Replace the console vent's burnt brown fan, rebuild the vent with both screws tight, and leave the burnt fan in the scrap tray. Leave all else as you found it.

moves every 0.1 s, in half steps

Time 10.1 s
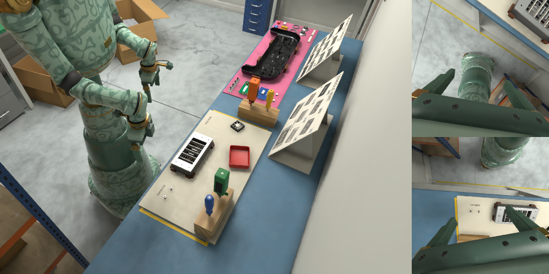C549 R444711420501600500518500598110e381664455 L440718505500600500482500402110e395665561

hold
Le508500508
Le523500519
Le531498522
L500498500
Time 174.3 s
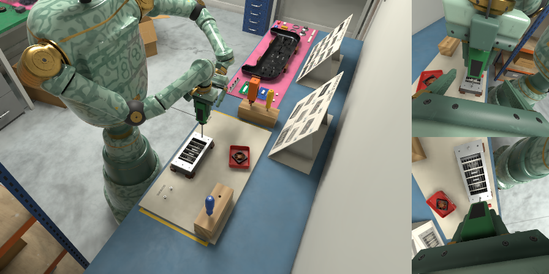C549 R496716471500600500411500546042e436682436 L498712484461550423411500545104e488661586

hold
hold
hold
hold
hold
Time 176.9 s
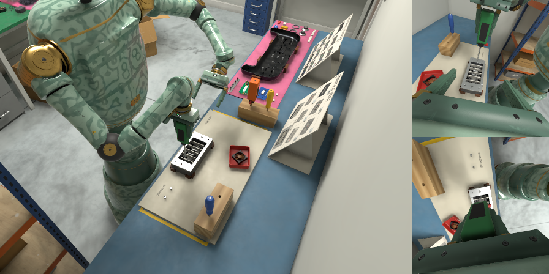C549 R479709437500600500410500544042e424683399 L498712483461550423411500545104e488661587

R480500465500502502500e478500471
R491500480e489500485
R496500492498502500500e496500494
Re498500498
hold
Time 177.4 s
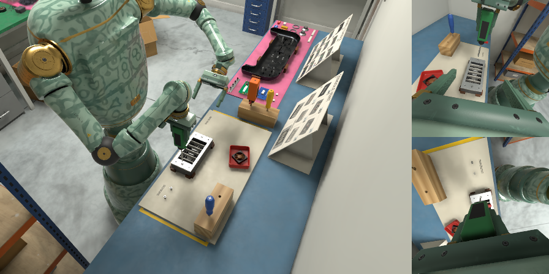C549 R476710432500600500411500545042e421684395 L498712483461550423411500545104e488661587

hold
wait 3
R498500504
R498504506
R498510504
R498514502
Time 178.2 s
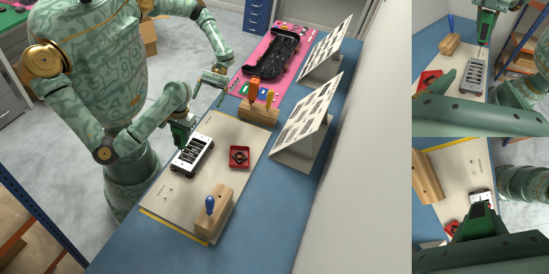C549 R476711433500600500411500545042e420685396 L498712483461550423411500545104e488661587

R498512500
R498510500
R500508500
R500508500
hold
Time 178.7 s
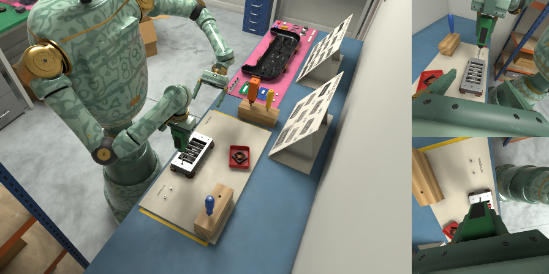C549 R476715433499600499411500545042e419687398 L498712483461550423411500545104e488661587

hold
hold
R500506502
R500510502
R500512500
R500514500
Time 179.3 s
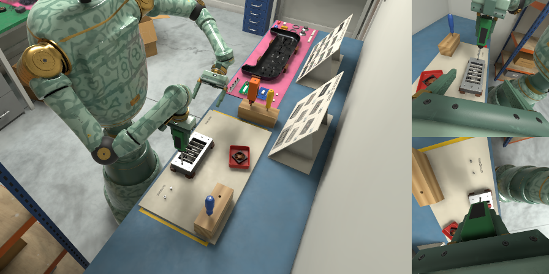C549 R476715433499600499411500545042e419687398 L498712484461550423411500545104e488661587

hold
hold
hold
hold
hold
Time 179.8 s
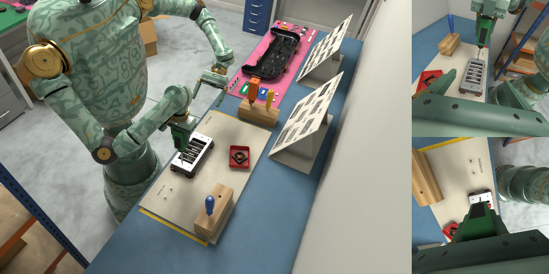C549 R476715433499600499411500545042e419687398 L498712484461550423411500545104e488661587

R498514500
hold
hold
R500514500
hold
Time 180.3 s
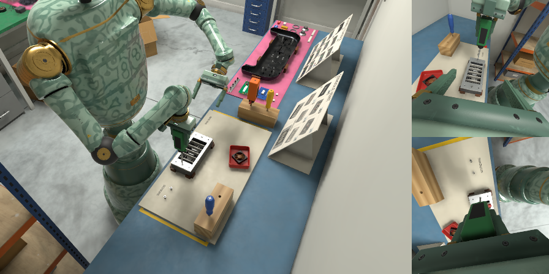C549 R476715433499600499411500545042e419688398 L498712484461550423411500545104e488661587

hold
hold
hold
R500514500
hold
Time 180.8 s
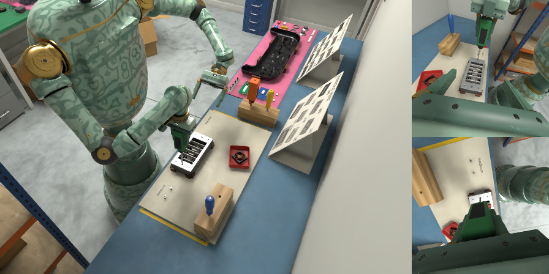C549 R476715433499600499411500545042e419688398 L498712484461550423411500545104e488661587

hold
R498514500
hold
hold
R500512500
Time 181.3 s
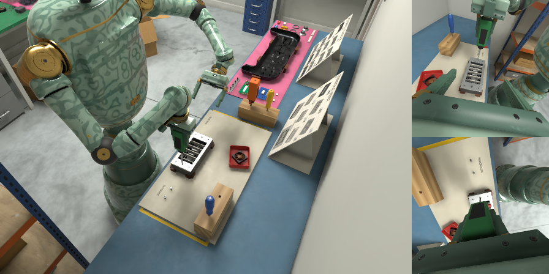C549 R476716433500600499411500545042e418688399 L498712484461550423411500545104e488661587

R500514500
hold
hold
hold
hold
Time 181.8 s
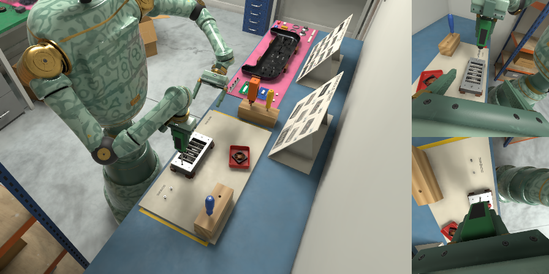C549 R476716433499600500410499543042e418688399 L498712483461550423411500545104e488661587

hold
hold
hold
hold
R498512500502498500500
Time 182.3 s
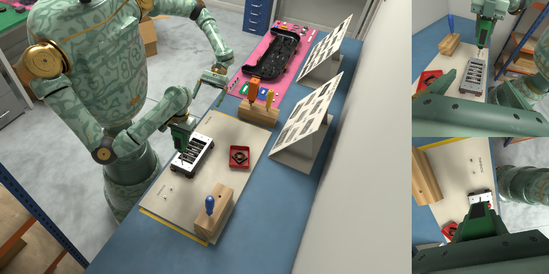C549 R476716433500600499410500544042e418688399 L498712484461550423411500545104e488661587

R498512500502494500500
hold
R500510500502498500500
hold
hold
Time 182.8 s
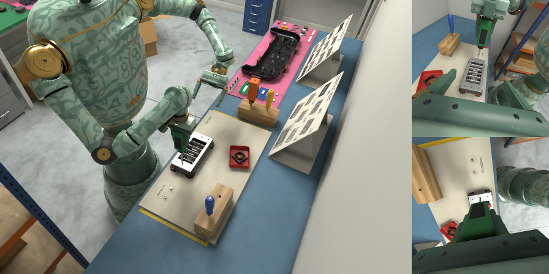C549 R476716433499600500409500541042e418688398 L498712484461550423411500545104e488661587

R498502500 L493500480500500500506
R498494500 L486502457
R500482500 L476504433
R500472500 L470504420
R498474500500502500500 L467504416e525522439
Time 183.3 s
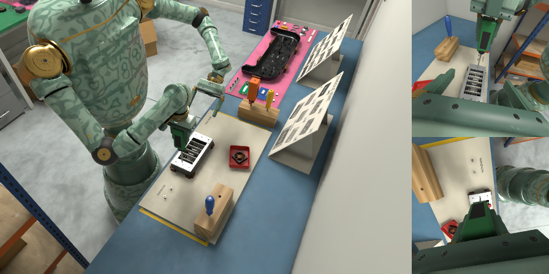C549 R476712433500600500409500541042e419686397 L493713468461550423411500545110e491666578

R498480498500506500500 L467504414e525518435
R500484498500508500500 L467504412e522518431
R500486498500508500500 L467504414
R498490498 L470504421
L474504433
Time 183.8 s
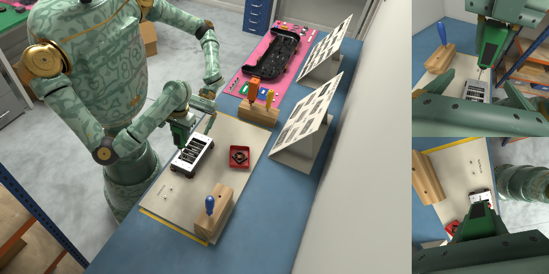C549 R476709432500600500411499546042e421684395 L484714445460550423411500546110e497671559

L483502451
L488500471
L493500486
hold
hold
hold
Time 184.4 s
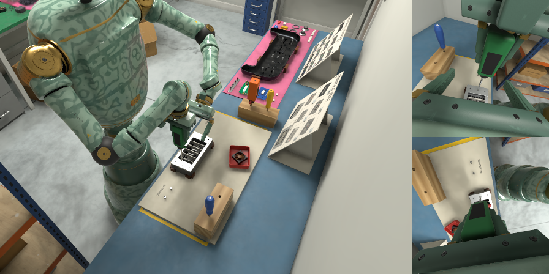C549 R476709432500600500411499546042e421684395 L482715439461550423411500545110e497673552

L491510484
L482522469
L480526463
L480524463
L482522471
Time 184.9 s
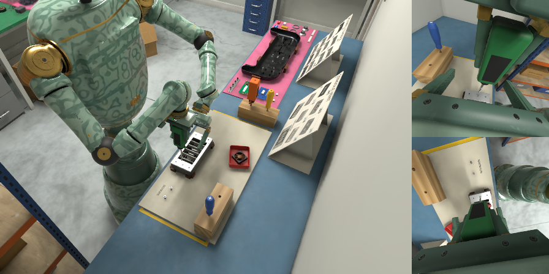C549 R476709432500600500411499546042e421684395 L478720431461550423411500545110e496677544

L489516479
L493508488
hold
hold
L500498502500500500462
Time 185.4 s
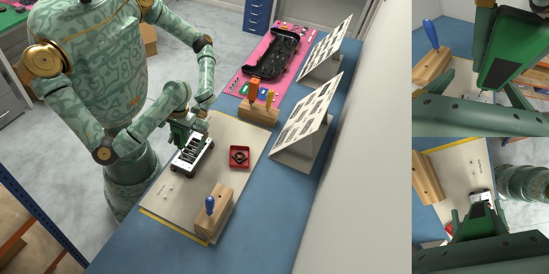C549 R476709432500600500411499546042e421684395 L477722428461550423411500545110e495678541

hold
hold
hold
hold
hold
L507490516500500500532e509488514
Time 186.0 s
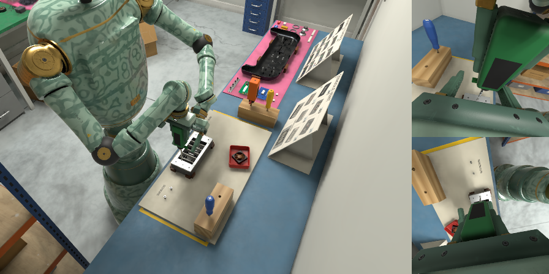C549 R476709432500600500411499546042e421684395 L477722429461550423411500545072e495678541

R502494500 L516478533
R508476494 L525470551
R517462481 L532466566
R538466458 L536470574
R557480439 L538478576
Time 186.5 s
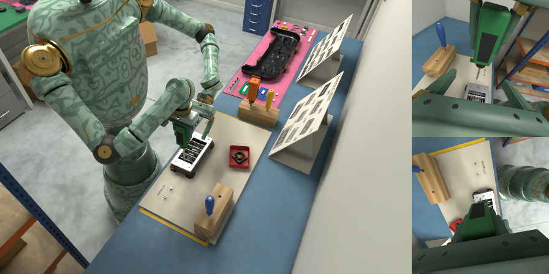C549 R480704427499600500411499546042e424679393 L484715443461550423411500545104e497672556

R566490428500500498500 L540488578
R566494426 L538496576
R568496426 L531500564
R566496426e534482528 L522500545e494486530
R568496424e540480542 L511500523
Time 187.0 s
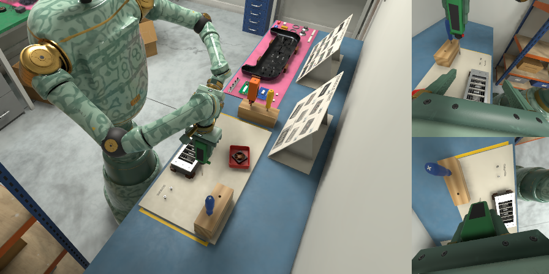C549 R499703408499600501411499546042e432673396 L494713461461550423411500545104e494668571

R566498426e547472550
R555498437e544464546
R543498452e536458538
R528500468e528466531
R515502485
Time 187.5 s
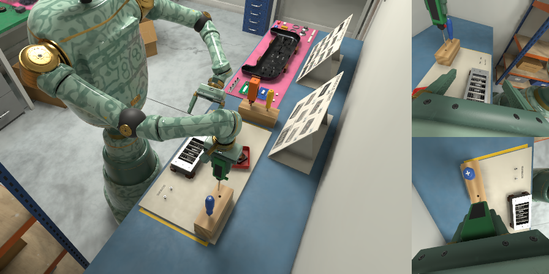C549 R512703392500600501411499546042e443663407 L494713462461550423411500545104e494668571

R506500494
hold
hold
hold
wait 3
R500500500
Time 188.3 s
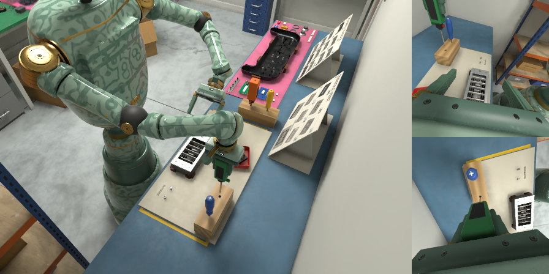C549 R513704392500600500411500546042e444662408 L494713462461550423411500545104e494668571

R500504500
R498508502
R498508502502500498500
R498508500
R498508498
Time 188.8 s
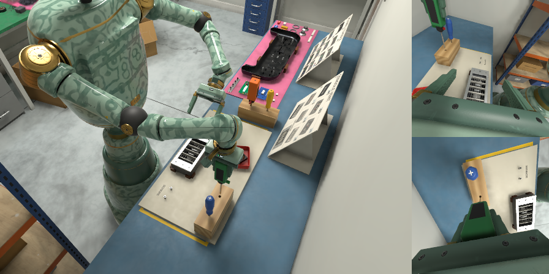C549 R513707392501600501411500546042e443663409 L494713462461550423411500545104e494668571

R498508500
R500508502
R500508500
R498508500
R498508500
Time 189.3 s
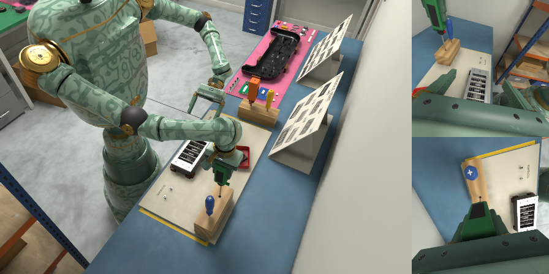C549 R513710392501600501411500546042e443664410 L494713462461550423411500545104e494668571

R500508500
R500508500
R498508500
R498508502
R498508502
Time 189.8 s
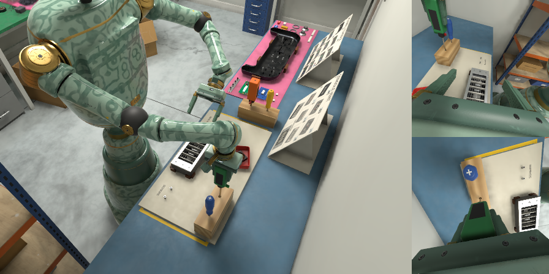C549 R513713392501600501411500546042e443665410 L494713462461550423411500545104e494668571

R500508502
R500508500
R500506500
R498508500
R498508502
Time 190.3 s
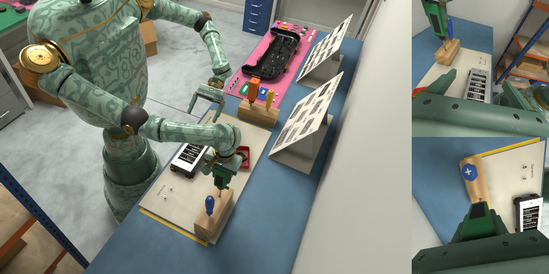C549 R513716392501600501411500546042e443665411 L494713462461550423411500545104e494668571

R498508502
R500508500
R500508500
R500508502
R498508502
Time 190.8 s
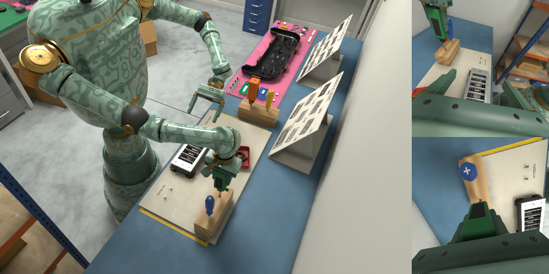C549 R513719392501600501411500546042e443666412 L494713462461550423411500545104e494668571

R498508502
R500508500
R500508500
R500508500
R500508502
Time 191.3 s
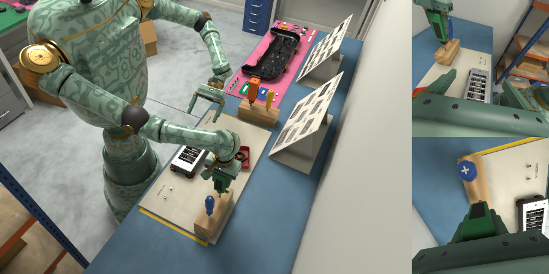C549 R513722391501600501411500546042e443666412 L494713462461550423411500545104e494668571

R500508502
R498508502
R498508502
R500508500
R500506500
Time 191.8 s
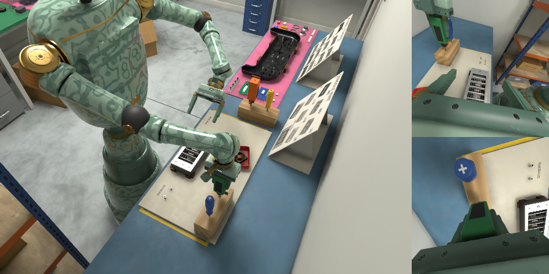C549 R513725392501600501411500546042e443666412 L494713462461550423411500545104e494668571

hold
hold
hold
R500498502500500500520
hold
hold
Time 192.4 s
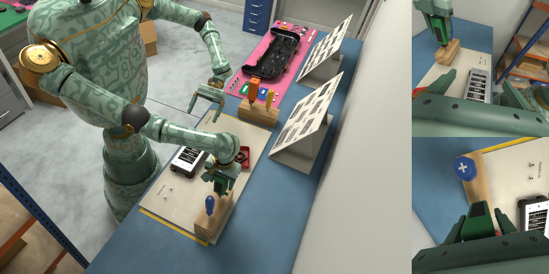C549 R513725392501600501411500546062e444665413 L494713462461550423411500545104e494668571

hold
R498492498
R498472500
R498450500
R498432500e497494484
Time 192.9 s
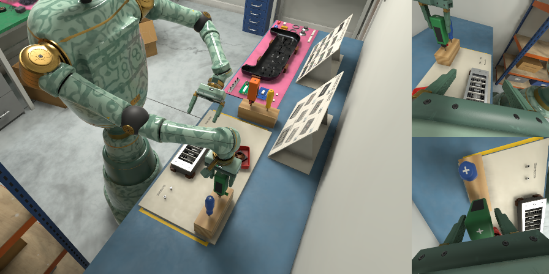C549 R513720392501600501411500546062e443666412 L494713462461550423411500545104e494668571

R500418500500500500528e501486480
R498412500e503480478
R484424507
R461440518
R440462531
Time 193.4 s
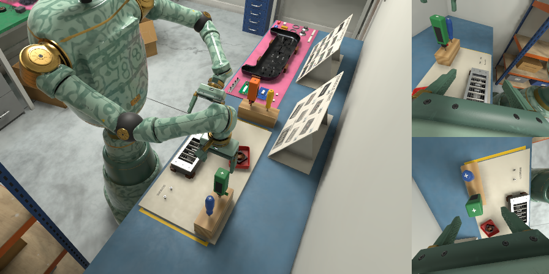C549 R508698394502600500411501546090e440666405 L494713462461550423411500545104e494668571

R430482538e445536437
R430494538e444520431
R442498531e457506444
R461500520e472500463
R480500509
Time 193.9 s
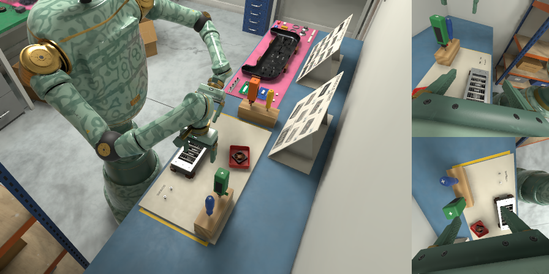C549 R494697402502600500411501546090e428672391 L494713462461550423411500545104e494668571

hold
hold
hold
hold
hold
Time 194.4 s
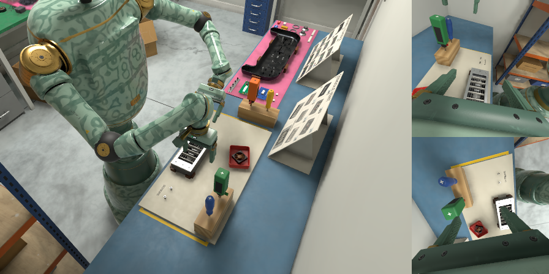C549 R493697402501600501411500546090e428672390 L494713462461550423411500545104e494668571

hold
hold
hold
hold
hold
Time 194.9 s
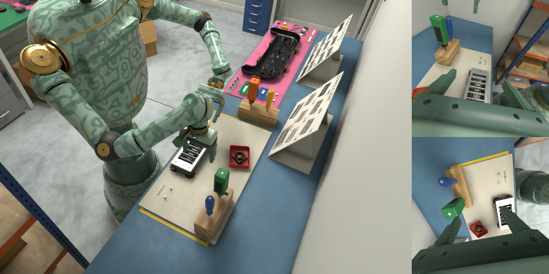C549 R493697402501600501411500546090e428672390 L494713462461550423411500545104e494668571

done
